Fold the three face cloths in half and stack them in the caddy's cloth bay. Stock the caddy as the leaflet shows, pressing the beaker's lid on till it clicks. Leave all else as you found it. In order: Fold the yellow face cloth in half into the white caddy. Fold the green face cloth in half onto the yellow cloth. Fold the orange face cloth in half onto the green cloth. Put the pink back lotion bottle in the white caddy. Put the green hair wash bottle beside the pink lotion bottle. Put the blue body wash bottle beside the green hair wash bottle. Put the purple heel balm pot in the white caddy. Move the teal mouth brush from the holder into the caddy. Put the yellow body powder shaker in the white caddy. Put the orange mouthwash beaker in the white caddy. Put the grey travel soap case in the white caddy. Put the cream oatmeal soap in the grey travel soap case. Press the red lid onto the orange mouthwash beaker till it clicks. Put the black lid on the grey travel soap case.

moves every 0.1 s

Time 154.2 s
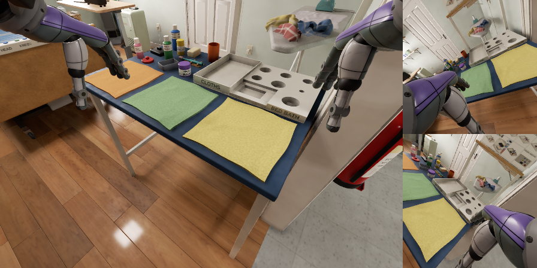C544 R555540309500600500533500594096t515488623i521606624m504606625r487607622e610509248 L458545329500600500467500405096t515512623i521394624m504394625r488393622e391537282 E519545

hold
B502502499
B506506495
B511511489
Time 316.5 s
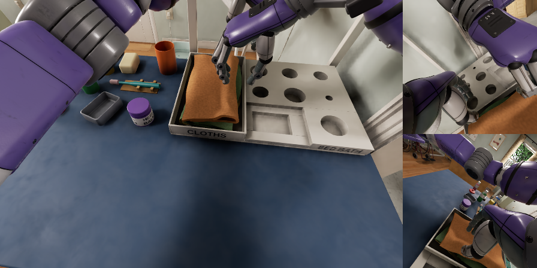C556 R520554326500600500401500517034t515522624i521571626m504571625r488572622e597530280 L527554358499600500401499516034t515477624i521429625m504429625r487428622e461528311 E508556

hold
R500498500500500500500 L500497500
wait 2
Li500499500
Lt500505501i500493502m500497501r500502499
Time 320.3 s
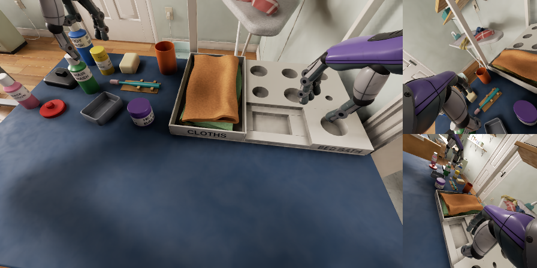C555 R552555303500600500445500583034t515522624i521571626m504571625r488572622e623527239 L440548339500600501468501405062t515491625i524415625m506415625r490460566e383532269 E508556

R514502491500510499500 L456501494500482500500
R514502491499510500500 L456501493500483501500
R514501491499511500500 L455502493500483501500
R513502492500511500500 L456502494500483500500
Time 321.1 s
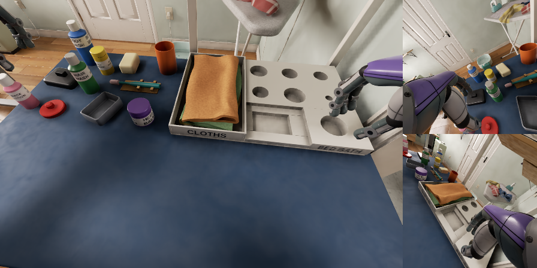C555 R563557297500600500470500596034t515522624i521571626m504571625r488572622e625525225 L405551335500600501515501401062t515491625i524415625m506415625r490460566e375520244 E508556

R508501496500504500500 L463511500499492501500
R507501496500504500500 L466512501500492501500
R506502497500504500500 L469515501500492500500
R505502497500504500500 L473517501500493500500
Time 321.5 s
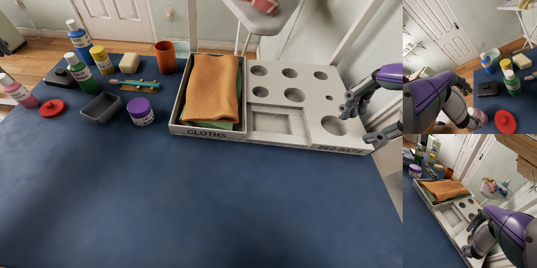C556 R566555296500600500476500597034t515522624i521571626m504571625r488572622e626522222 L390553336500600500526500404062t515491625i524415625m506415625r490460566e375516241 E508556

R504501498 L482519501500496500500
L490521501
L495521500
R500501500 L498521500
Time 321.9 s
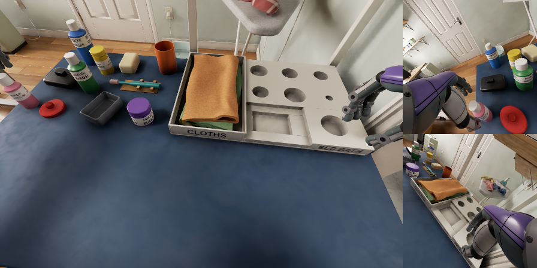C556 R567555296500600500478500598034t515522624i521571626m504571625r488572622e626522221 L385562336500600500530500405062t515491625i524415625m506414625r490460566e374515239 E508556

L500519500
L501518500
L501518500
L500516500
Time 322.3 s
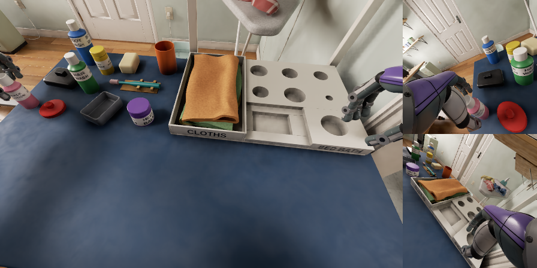C556 R567556296500600500478500598034t515522624i521571626m504571625r488572622e626522220 L385570336500600500530500405062t515491625i524415625m506414625r490460566e374515240 E508556

L500509500
L500503500
hold
hold
Lt500497500i500504500m500504500
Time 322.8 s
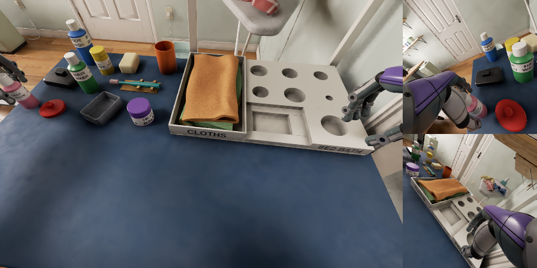C556 R567556296500600500478500598034t515522624i521571626m504571625r488572622e626522220 L385572336500600500530500404062t515491625i524415625m506415625r490460566e374515240 E508556

Lt500496500i500505500m500505500
Lt500496500i500505500m500505500
Lt500496500i500505500m500505500
Lt500496500i500505500m500505500
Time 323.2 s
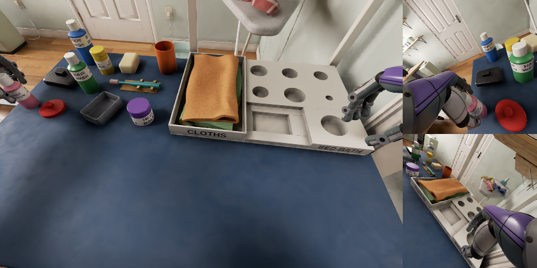C556 R567556296500600500478500598034t515522624i521571626m504571625r488572622e626522220 L385572336500600500530500404050t515486625i524421625m506421625r490460566e374515240 E508556

Lt500496500i500505500m500505500
Lt500496500i500505500m500505500
Lt500496500i500505500m500505500
Lt500496500i500505500m500505500
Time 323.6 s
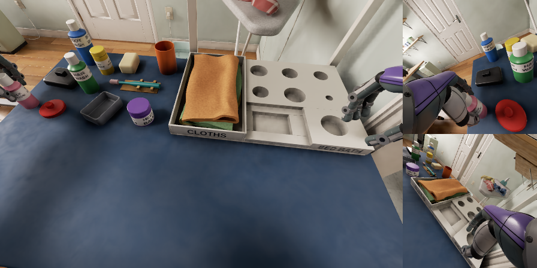C556 R567556296500600500478500598034t515522624i521571626m504571625r488572622e626522220 L385572336500600500530500404039t515482625i524428625m506428625r490460566e374515240 E508556

Lt500495500i500505500m500505500
Lt500495500i500505500m500505500
Lt500495500i500505500m500505500
Lt500500499i500501500m500505500
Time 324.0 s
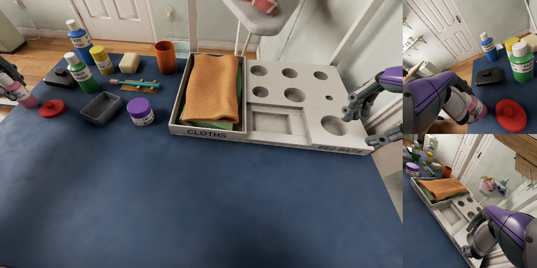C556 R567556296500600500478500598034t515522624i521571626m504571625r488572622e626522221 L385572336500600500530500404031t515479625i524432626m506433626r490460566e374515240 E508556

Lt500497499i500502499m500501499
Lt501488497i499505498m500504498r500500498
Lt502481496i499508498m500506497r500500497
hold
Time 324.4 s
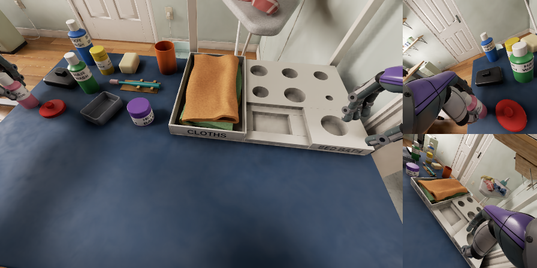C556 R567556296500600500478500598034t515522624i521571626m504571625r488572622e626522220 L385572336500600500530500405029t515477624i524432625m506434625r490460564e374515240 E508556

Lm500507498r500500497
Li499509498r500500497
hold
Lm499508497r500500497
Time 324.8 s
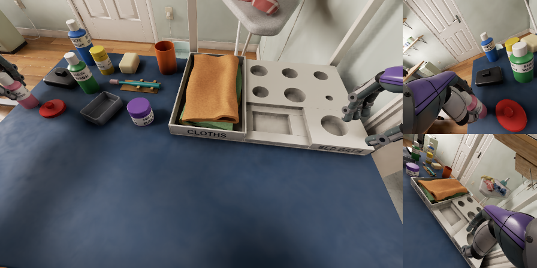C556 R567556296500600500478500598034t515522624i521571626m504571625r488572622e626522220 L385572336500600500530500405029t515477624i524432625m507434625r490459561e374515240 E508556

L500498500t501483496i498510498
L500491500r500499497
L500484500t501482496r500499497
L501480500i499510497
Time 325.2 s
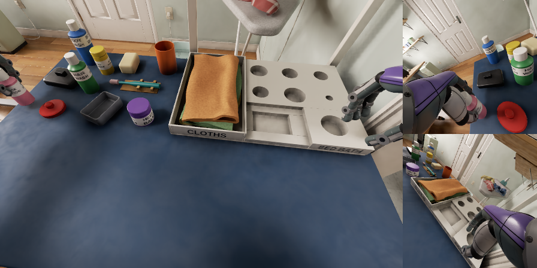C556 R567556296500600500478500598034t515522624i521571626m504571625r488572622e626522220 L385568336500600500530500405029t515477624i524433626m506434625r490459557e375515240 E508556

L503478499t502481496m500508497r500499498
L506476498500501500500t502481495
L510474497500502500500t502479495i498511497m500509497r500499499
L514475497500503501500t502478494m500510496
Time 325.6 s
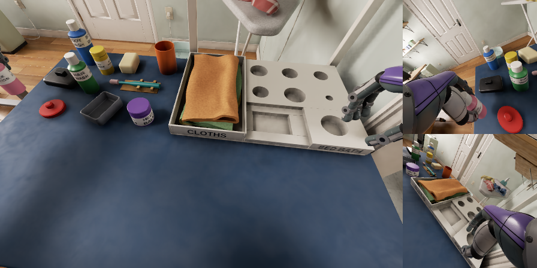C556 R567556296500600500478500598034t515522624i521571626m504571625r488572622e626522221 L388558335500600501528501404028t515477624i524433625m506434625r490457556e375514239 E508556

L521478496500504500500
L529483494499507500500i499512497
L536488493499508500500
L542492493500509500500
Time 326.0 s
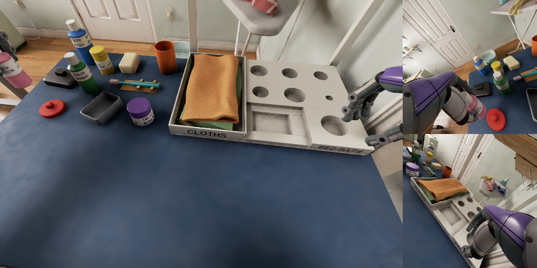C556 R567556296500600500478500598034t515522624i521571626m504571625r488572622e626522221 L401551333499600500519500402028t515477624i524433626m506434625r490457555e375515241 E508556

L546495493500510500500
L545496493500510500500
L545497494500509499500
L543498496500509499500
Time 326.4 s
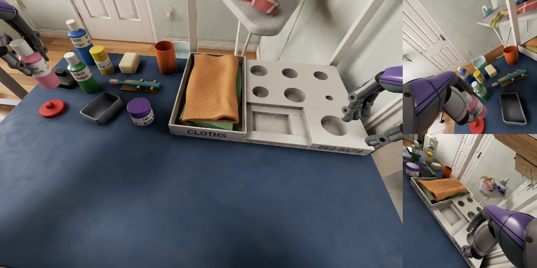C556 R567556296500600500478500598034t515522624i521571626m504571625r488572622e626522221 L420549330500600501505501400028t515477624i525433626m506434625r490457555e375518247 E508556

L543499497499509500500
L541499498499508500500e507517531
L541499499500508500500e510515532
L540499499500508500500
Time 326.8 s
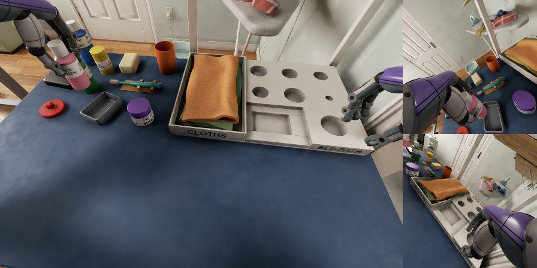C555 R567558294500600500478500598034t515522624i521571626m504571625r488572622e625524219 L436551328499600501493501400028t515477624i525433626m506434625r490457555e378528258 E508556

L535501499500507499500
L521500499500505499500
L507500500
hold
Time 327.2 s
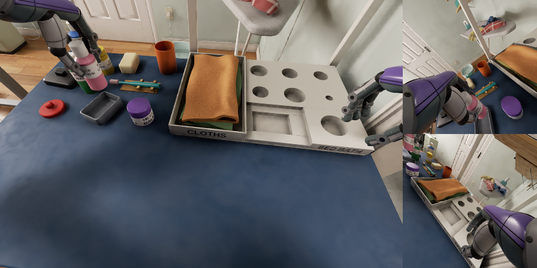C556 R567556296500600500478500598034t515522624i521571626m504571625r488572622e626522221 L444549329500600501487501401028t515477624i525433626m506434625r490457555e382529267 E508556

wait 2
Lt503478494
B500500495
B500500483
B500500466
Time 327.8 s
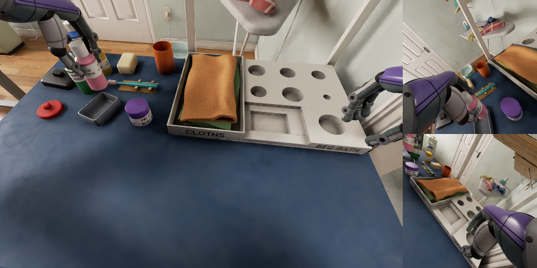C556 R568556295500600500479500598034t515522624i521571626m504571625r488572622e626522219 L446549330500600500487500401028t515477624i525433626m506434625r490457555e382529268 E508556

B500500451
B500500438
B500500431
B500500427
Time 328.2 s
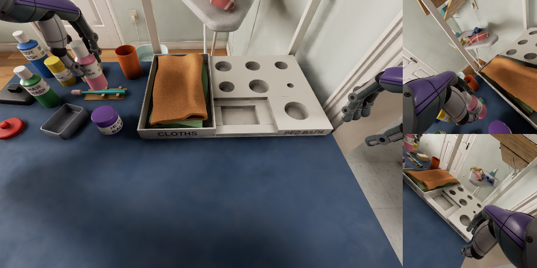C556 R569558291500600500480500598034t515522624i521571626m504571625r488572622e626524214 L447552328500600500485500401028t515477624i525433626m506434625r490457555e383531267 E508556

B500500427
B500500430
B500500441
B500500451
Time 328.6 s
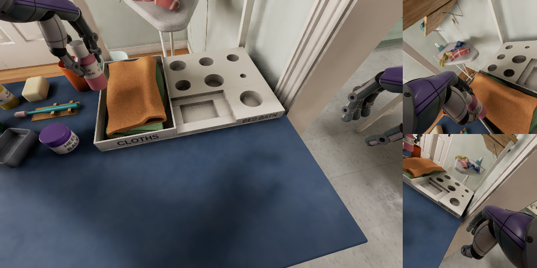C556 R566556293500600500480500598034t515522624i521571626m504571625r488572622e624523217 L444550329500600500486500401028t515477624i525433626m506434625r490457555e380530267 E508556

B500500465
B500500481
hold
hold
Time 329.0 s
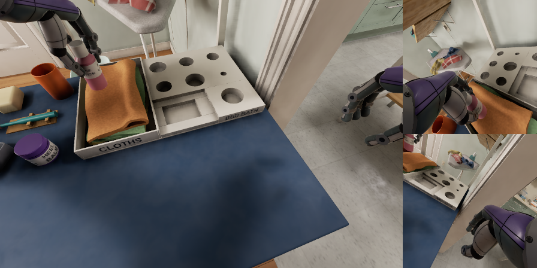C555 R569557293500600500478500598034t515522624i521571626m504571625r488572622e628523218 L447550327500600500487500401028t515477624i525433626m506434625r490457555e384530265 E508556

Lt504478494i497512496m500509497
hold
hold
L515501512500503500500
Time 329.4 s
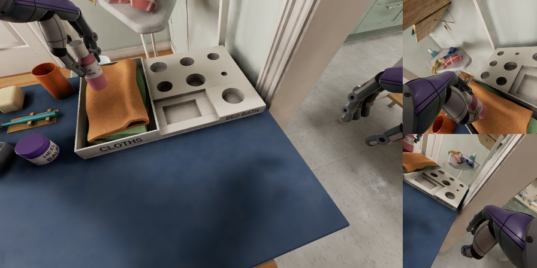C556 R567559292500600500478500598034t515522624i521571626m504571625r488572622e626525216 L445552326500600500487500401028t517477624i523433625m507435625r490457555e382532264 E508556

L531502523500506500500
L540503530500507500500t501478494
L538502529500506500500
L538502528500507500500
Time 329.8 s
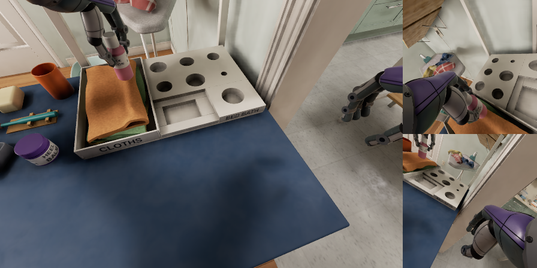C556 R567559292500600500478500598034t515522624i521571626m504571625r488572622e626525216 L458553336500600500479500402028t516477624i523433625m507435625r490457555e393538280 E508556

L539502528500507500500
L538502529501507500500
L537502529501507500500
L538503529501507500500e533499523
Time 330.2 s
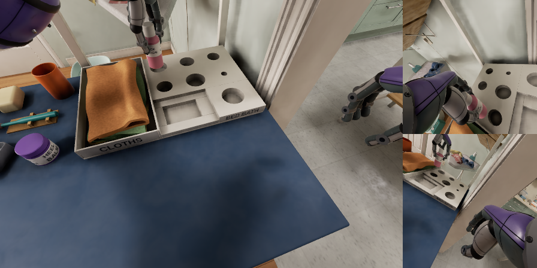C556 R567559292500600500478500598034t515522624i521571626m504571625r488572622e626525216 L475554349500600499469499405028t516477624i523433625m507435625r490457555e408540293 E508556

L536504528501507500500t500478494
L535505528501506499500
L533506527501505498500
L532507526502505498500
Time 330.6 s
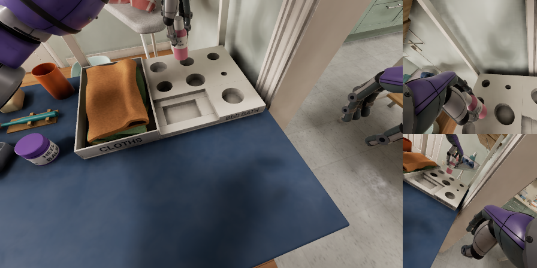C556 R567559292500600500478500598034t515522624i521571626m504571625r488572622e626525216 L489556360501600500461500408028t515477624i523433625m507434625r490457555e422540300 E508556

L531508526502505498500
L530508526502505498500
L530508526502505498500
L528509524502504499500
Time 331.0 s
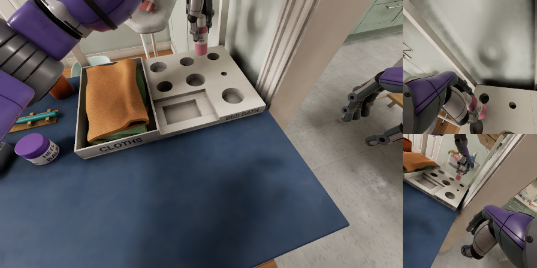C556 R567559292500600500478500598034t515522624i521571626m504571625r488572622e626525216 L502560371503600501454502411028t515477624i523433625m507434625r490457555e435539305 E508556

L524509521502504499500
L516509515
L510509510501501499500
L504510505
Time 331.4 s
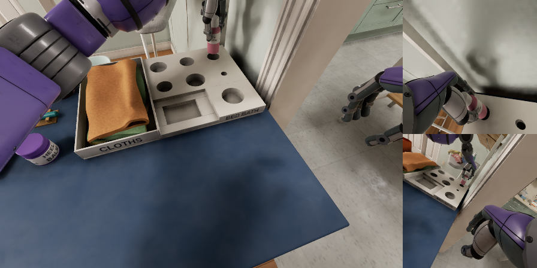C556 R567559292500600500478500598034t515522624i521571626m504571625r488572622e626525216 L510563377503600502450504413028t515477624i523433625m507434625r490457555e444539306 E508556

L501510501
L500507500
hold
L500500500
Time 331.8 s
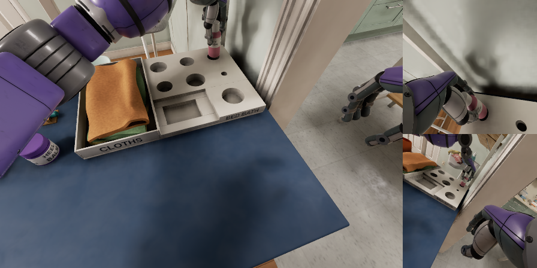C556 R567559292500600500478500598034t515522624i521571626m504571625r488572622e626525216 L510566378504600503450504413028t515477624i523433625m507434625r490457555e445541306 E508556

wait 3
L499500500
L499502500
L499504500
L499505500
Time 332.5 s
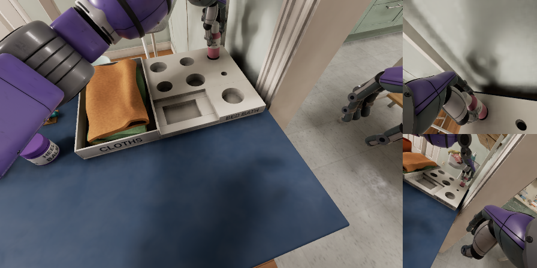C556 R567559292500600500478500598034t515522624i521571626m504571625r488572622e626525216 L510567378504600503450504413028t515477624i523433625m507434625r490457555e444541306 E508556

L500505500
L500506500
L500506500
L500506500
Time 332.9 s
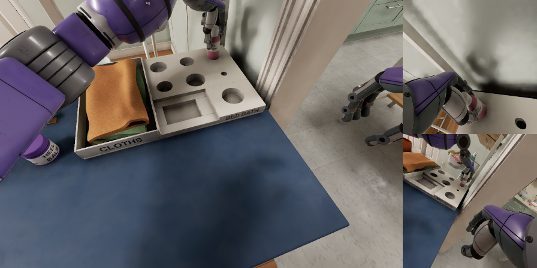C556 R567559292500600500478500598034t515522624i521571626m504571625r488572622e626525216 L510570378504600503450504413028t515477624i523433625m507434625r490457555e444543305 E508556

L500506500
L500506500
L500506500e498499500
L500506500
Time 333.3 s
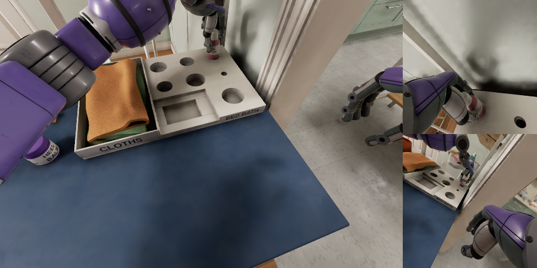C556 R567559292500600500478500598034t515522624i521571626m504571625r488572622e626525216 L510572378504600502450504413028t515477624i523433625m507434625r490457555e444544305 E508556

L500505500
L500506500
L500506500
L500500500
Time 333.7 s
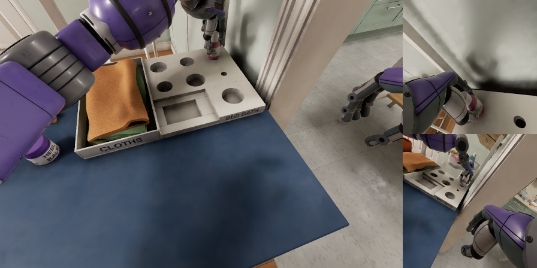C557 R566558291500600500479500598034t515522624i521571626m504571625r488572622e624525216 L509573378504600503450505413028t515477624i523433625m507434625r490457555e442544305 E508556

hold
hold
hold
hold
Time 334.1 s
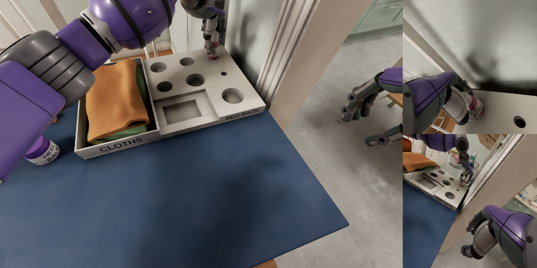C555 R569557293500600500478500598034t515522624i521571626m504571625r488572622e628523218 L512571379504600503451504413028t515477624i523433625m507434625r490457555e445542307 E508556

hold
Lt500480495i499510497m499508497
L499500500t500491498i500505499m500504499
Lt500501500i500499500m501500500
Lm501499500
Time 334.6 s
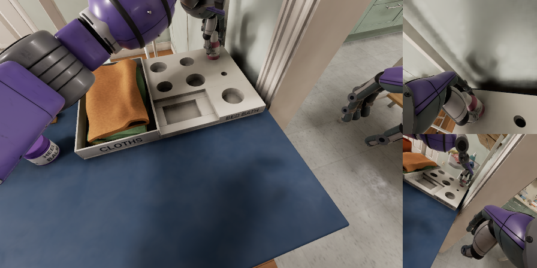C555 R569557293500600500478500598034t515522624i521571626m504571625r488572622e628523218 L512571379504600503451504413031t514478624i524432625m507433626r490457555e445542307 E508556

Lt501501500i499498500m500498500
Lt500502500i500498500m500498500
Lt500504500i500496500m500496500
Lt500509500i500491500m500489500r500502505
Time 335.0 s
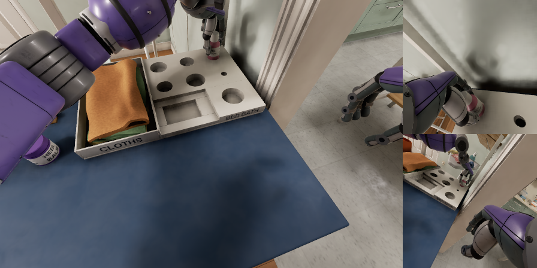C556 R567559292500600500478500598034t515522624i521571626m504571625r488572622e626525216 L510573378504600503450504413038t515481624i524428625m507430626r490457556e443544305 E508556

Lt500507500i500491500m500489500r500503506
Lt500504500r500503507
Lr500500506
Lm499499500
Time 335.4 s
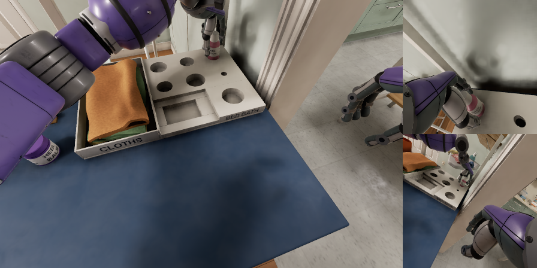C556 R567559292500600500478500598034t515522624i521571626m504571625r488572622e626525216 L510573378504600503450504413052t515487624i524420625m507420626r490460564e443544305 E508556

hold
L500493500r500500501
L500484500
L500478499
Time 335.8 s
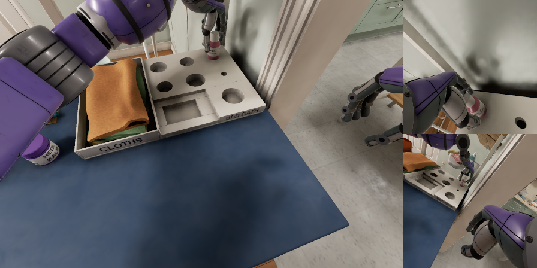C556 R567559292500600500478500598034t515522624i521571626m504571625r488572622e626525216 L510569378504600503450504413052t515487624i524420625m506420626r490460566e443542305 E508556

L499476499
L497477497499499501500
L496477496498498502500
L495478494498498502500
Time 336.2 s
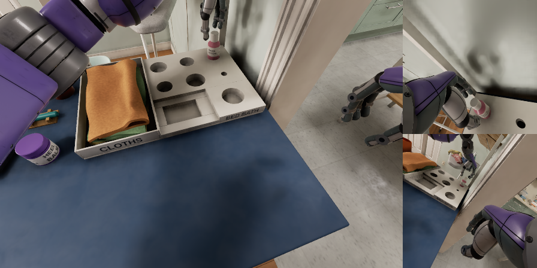C556 R567559292500600500478500598034t515522624i521571626m504571625r488572622e626525216 L508560376502600501452502412052t515487624i524420625m506420626r490460566e444537306 E508556

L494478493498498502500
L495485495
L497492498499499501500
hold
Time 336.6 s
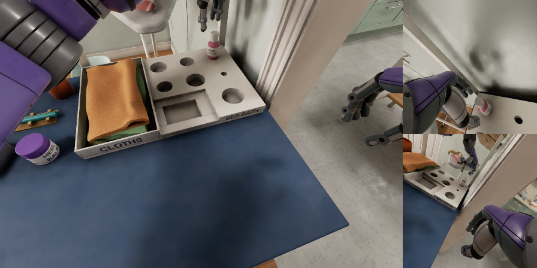C555 R569557293500600500478500598034t515522624i521571626m504571625r488572622e628523218 L508552376500600500454500411052t515487624i524420625m506420626r490460566e445532308 E508556

hold
L483499488500496501500t500501500i500499500m500499500
L466497477500492501500t500506500i500493500m500494500
L456496471500490500500i500494500e452506488
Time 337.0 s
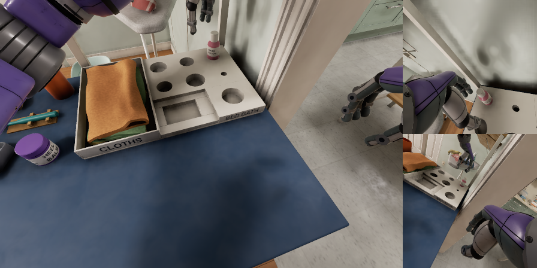C556 R567559292500600500478500598034t515522624i521571626m504571625r488572622e626525216 L498553369500600500460500408059t515490624i524416626m506416626r490460566e436536305 E508556

L456495470500489500500
L457495470500489500500
L458496471499489500500
L456496470499489500500
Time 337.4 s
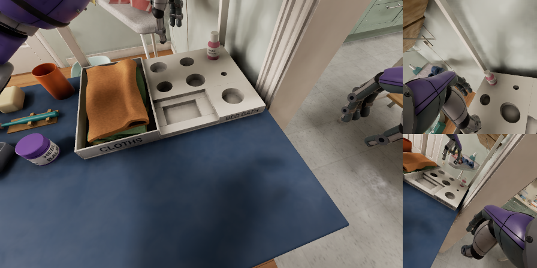C557 R566558291500600500479500598034t515522624i521571626m504571625r488572622e624525215 L479551356500600501475501403064t514493624i524414625m506414626r490460566e417537299 E508556

L457496470499489501500
L457496470499489501500
L458495471499490500500
L457495471499490500500
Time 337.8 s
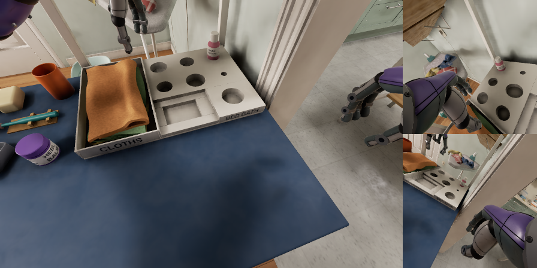C557 R566558291500600500479500598034t515522624i521571626m504571625r488572622e624525215 L461549344500600501489501401064t514493624i524414625m506414626r490460566e402537290 E508556

L456495470499489500500e464491468
L456496471499489501500
L455496472499489501500
L453497474499488500500
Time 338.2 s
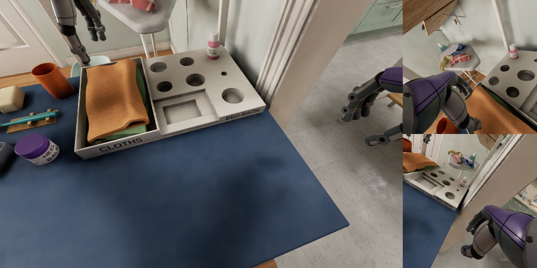C556 R567559292500600500478500598034t515522624i521571626m504571625r488572622e626525216 L444548333499600500506500400064t514493624i524414625m506414626r490460566e389534275 E508556

L450498475499487500500
L450499477500487500500
L449500477500487500500
L448500477499487500500
